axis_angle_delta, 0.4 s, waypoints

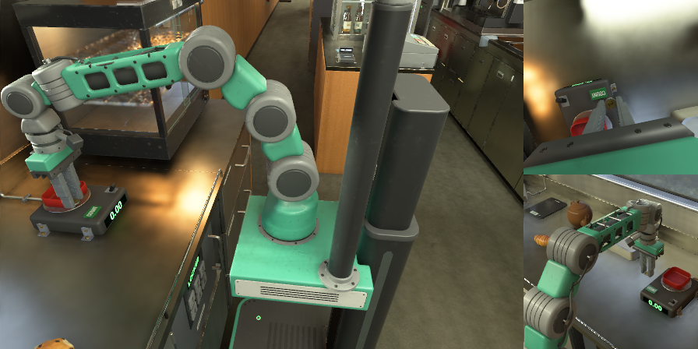R 587 76 1004, -1 0 -100, 0 100 0, 24. Camera 49 654 1517, 10 -82 -57, -99 -12 0

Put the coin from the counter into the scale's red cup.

position: 7.0 -5.9 -0.3; rotation: -0.40 -0.92 0.03 0.5; gripper: 1.8
